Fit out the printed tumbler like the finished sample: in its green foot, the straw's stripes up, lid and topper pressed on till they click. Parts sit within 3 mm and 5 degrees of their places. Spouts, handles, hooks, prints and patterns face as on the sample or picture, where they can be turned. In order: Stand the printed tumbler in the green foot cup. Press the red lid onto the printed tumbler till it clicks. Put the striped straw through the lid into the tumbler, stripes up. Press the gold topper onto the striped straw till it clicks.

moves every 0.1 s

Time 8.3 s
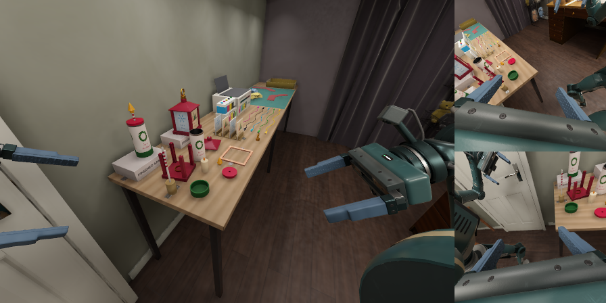C532 R540554308414550508516511598110e607592273 L435548303567554551531543415110e375573229

hold
R500498500 L500498500
R500491500e500491500 L500491500e500491500
R500483500e499483499 L500483500e500483500
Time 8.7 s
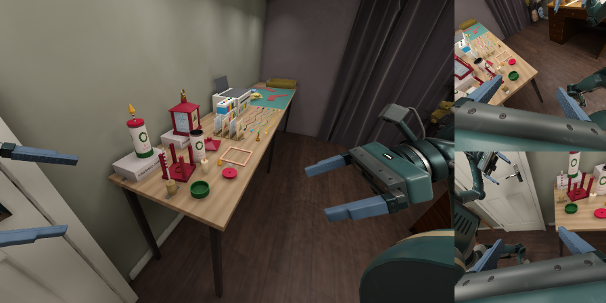C532 R540553308414550508516511598110e607593273 L435547303567554551531543415110e375574230

R500477500e500477501 L500477500e500477501
R500474500e503474504 L500474500e499476503
R500476500e502477502 L500477500e499478502
R500479500e500479500 L500479500e500480500
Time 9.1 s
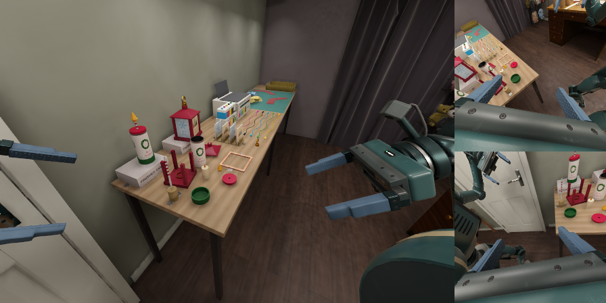C532 R540552308414550508516511598110e608591274 L435546303567554551531542415110e375572231

R500480500e499480499 L500479500e500479500
R500481500e499481498 L500481500e500480498
R500487500e496486495 L500487500e501484495
hold
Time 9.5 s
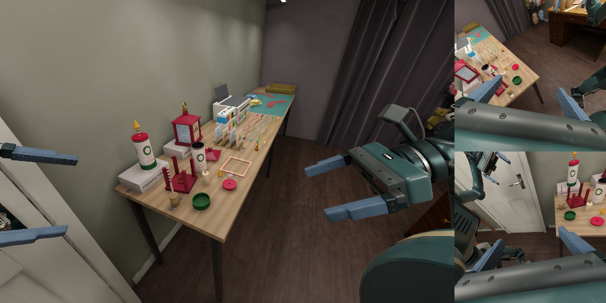C532 R540554308414550508516511598110e607593273 L435548303567554551531543415110e375574230

hold
hold
hold
hold
B500500501
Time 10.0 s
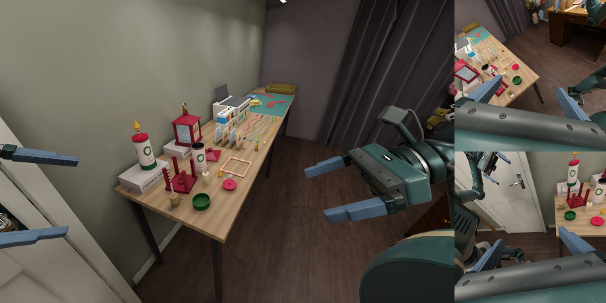C532 R540554308414550508516511598110e606592273 L435548303567554551531543415110e375573229

B501497506
B501491516
B502485528
B504480538
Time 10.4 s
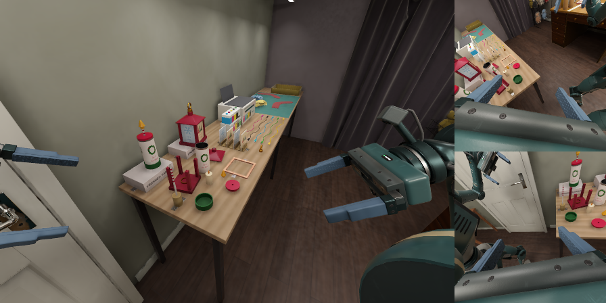C532 R540554308414550508516511598110e607592273 L435548303567554551531543415110e375573230

B505476547
B506472554
B506468560
B507466565
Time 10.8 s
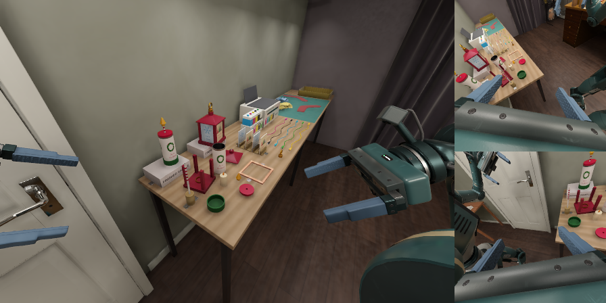C532 R540554308414550508516511598110e607592273 L435548303567554551531543415110e375573229

B507465568
B508465568
L500500500 B508465567
B507466565
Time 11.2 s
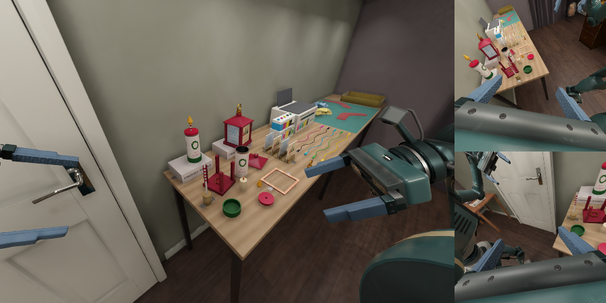C532 R540554308414550508516511598110e607592276 L435548303567554551531543415110e376573227

B506469560
B506473553
B505477545
B504481537
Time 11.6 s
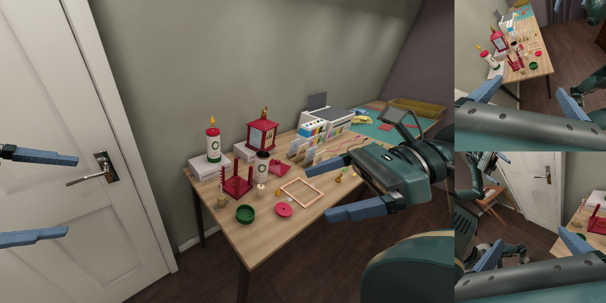C532 R540554308414550508516511598110e606592273 L435548303567554551531543415110e375573229

B502486527
B501492516
hold
hold
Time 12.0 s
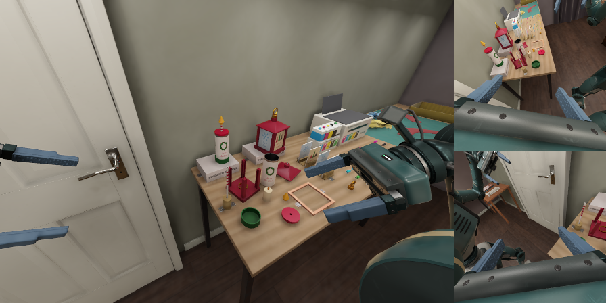C532 R540554308414550508516511598110e606592273 L435548303567554551531543415110e375573229

hold
hold
R501504508499503499500
R502509518498507498500
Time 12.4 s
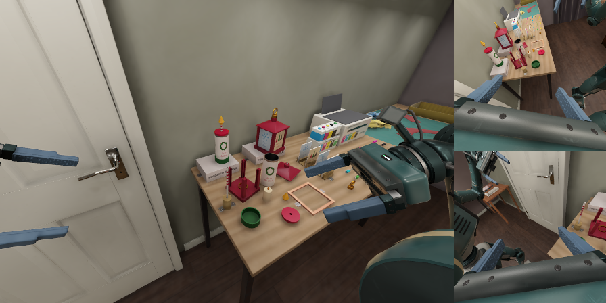C532 R540555309414551509518511598110e607592273 L435548303567554551531543415110e375573230

R503514530497511497500
R504518539497514495500
R505522545496517494500
R505523548496518494500
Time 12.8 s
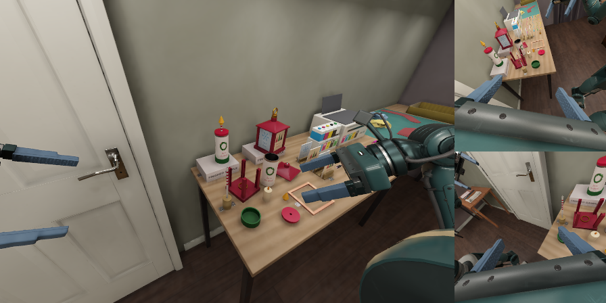C532 R541562325421557523537515592110e608590273 L435548303567554551531543415110e375573229

R505523548496518494500
R506522548496518494500
R506522548496519494500
R506522548496519494500
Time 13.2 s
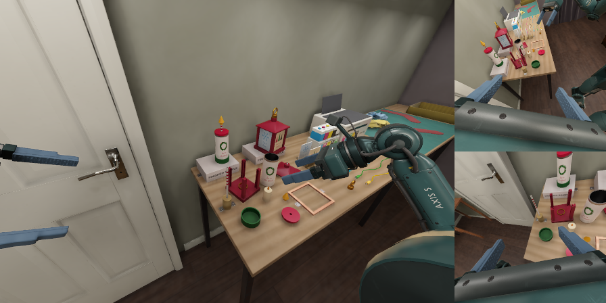C532 R543572346434565538561516577110e612585277 L435548303567554551531543415110e375573229

R507522548496518495500
R507522547496518495500
R506522547496519494500
R506522547497519494500e491491528
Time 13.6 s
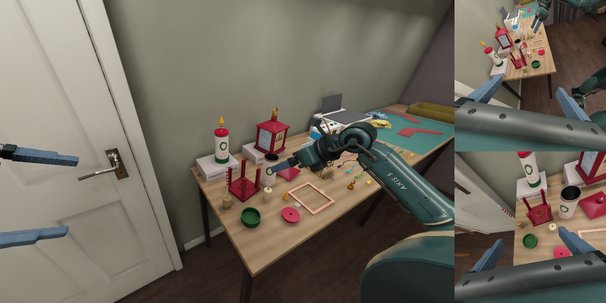C532 R546581366452573549581515557110e613577286 L435548303567554551531543415110e375573230

R507522546497518494500e483500529
R506522546496518495500e476505531
R506521546496519495500e471507531
R506522545496519494500
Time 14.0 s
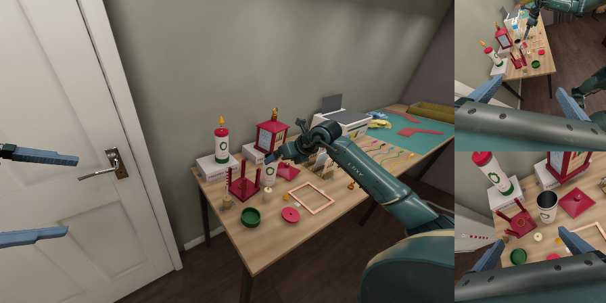C532 R549591387472579555594511532110e603578299 L435548303567554551531543415110e375573230

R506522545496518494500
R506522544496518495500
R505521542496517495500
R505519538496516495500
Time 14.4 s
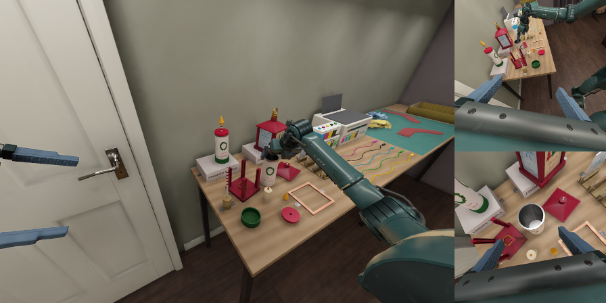C532 R552600406493584554600504506110e588579312 L435548303567554551531543415110e375573229

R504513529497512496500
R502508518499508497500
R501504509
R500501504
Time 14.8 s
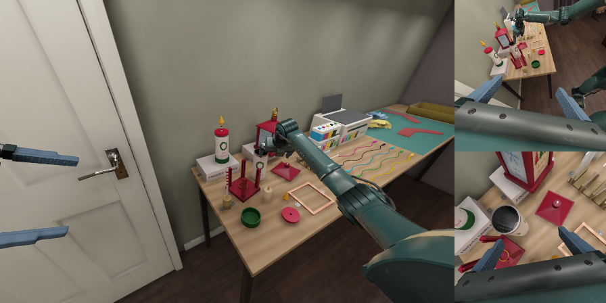C532 R554605415504586551600500493110e579576319 L435548303567554551531543415110e375573229

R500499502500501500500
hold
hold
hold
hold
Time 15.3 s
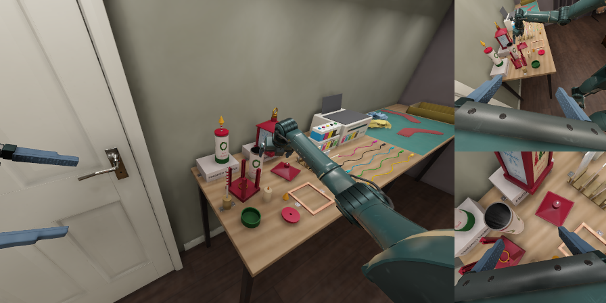C532 R554604415504586551600500492110e578576319 L435548303567554551531543415110e375573229

R495499503503499500484
R489497508507498500500e500500500
R481495514511497499500e500497501
R476492518514497499500e498498502
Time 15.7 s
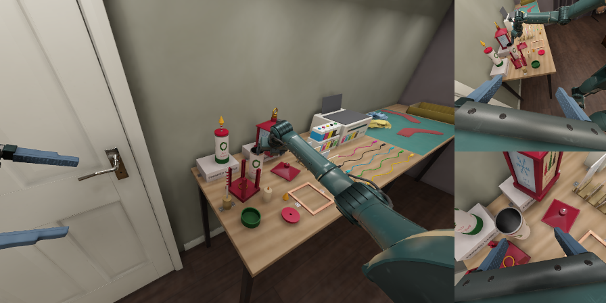C532 R548603420503579561600500495094e578576319 L435548303567554551531543415110e375573229

R474492519516497500500e495501502
R475493519515497500500e494499503
R482503518511497500500e492499504
R491514516e488500504
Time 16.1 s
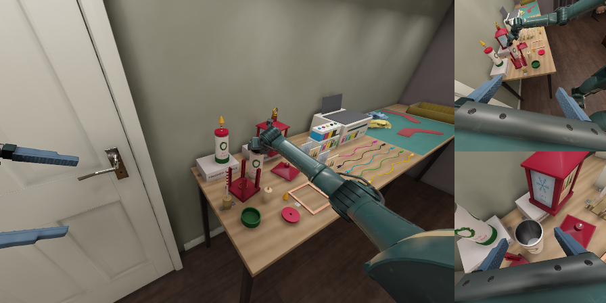C532 R539602428500566575600500499094e575575321 L435548303567554551531543415110e375573230

R497522515502499500500e489497505
R499523516e486495507
R500525515
R500524514
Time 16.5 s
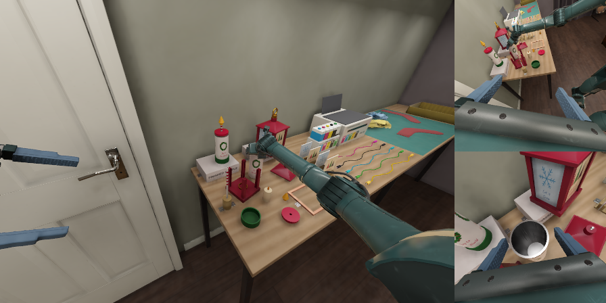C532 R538613434500565576600500500094e569574323 L435548303567554551531543415110e375573229

R500521512e482493507
R500515510500500500460e484492507
R501509505500500500460
R500505501500500500460
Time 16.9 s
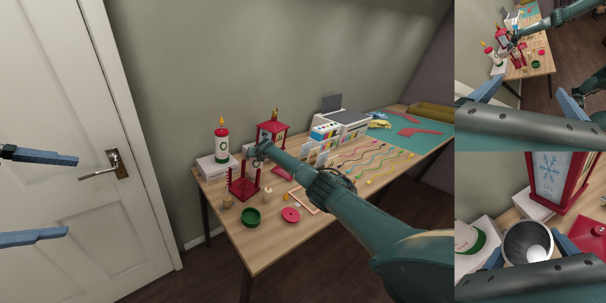C532 R539618438500565576600500500082e562572326 L435548303567554551531543415110e375573229

R500501500500500500460
R500500500500500500460
R500500500500500500490
R500500500500500500490
R500500500500500500490
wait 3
R500492500
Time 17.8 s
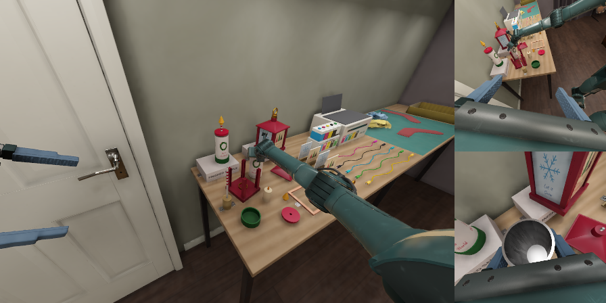C532 R538619438500565576600500500070e562572326 L435548303567554551531543415110e375573229

R500481500
R502467499500498500500
R505459494500496500500
R515462482500494500500
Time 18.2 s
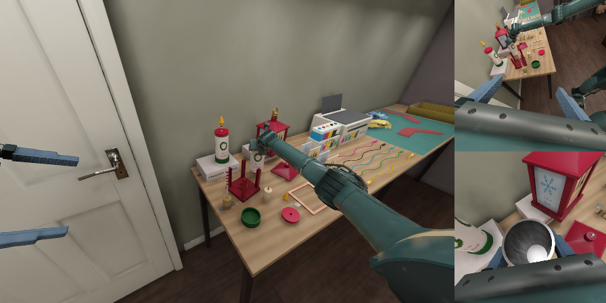C532 R539606437498565576600500503070e569570325 L435548303567554551531543415110e375573229

R524472470500493500500
R529477464500493500500
R527478461500492500500
R522481457500492501500
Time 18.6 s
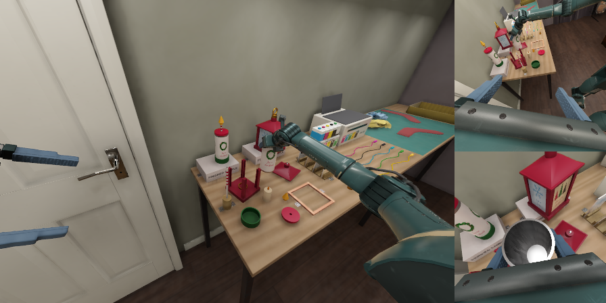C532 R550595422490565575599500513070e592568315 L435548303567554551531543415110e375573229

R515484454500492500500
R504489451500492500500
R494494449500492500500
R485501450500492500500
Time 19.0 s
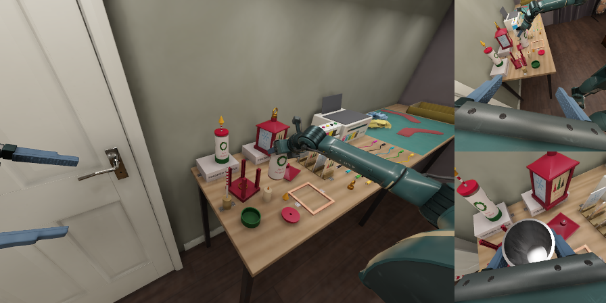C532 R553591403482565574597500524070e610561302 L435548303567554551531543415110e375573229

R478505452499492501500
R472511455499492501500
R469516459500492500500
R466522464500492500500
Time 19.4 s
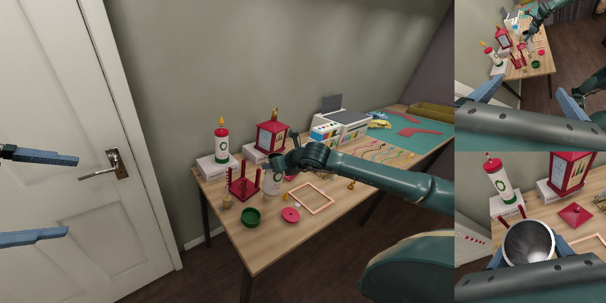C532 R541595381473565571593500536070e616558296 L435548303567554551531543415110e375573229

R464525469500493500500e495514502
R465527473499493501500
R468525477499494501500
R476519483500495500500
